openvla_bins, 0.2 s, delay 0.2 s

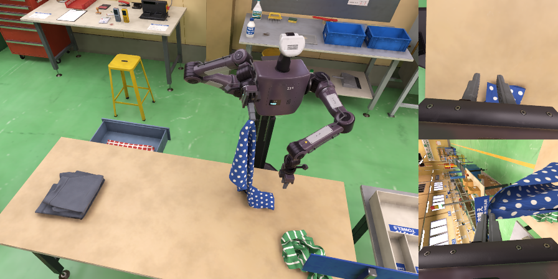R 176 -88 1152, 9 94 -34, -5 35 94, 2. L 427 254 1611, -1 71 70, 0 70 -71, 30. Base. Camera 2217, 1 -70 -72

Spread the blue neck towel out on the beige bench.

128 128 128 128 128 128 10 109 138 131 130 125 124 70 128 128 128
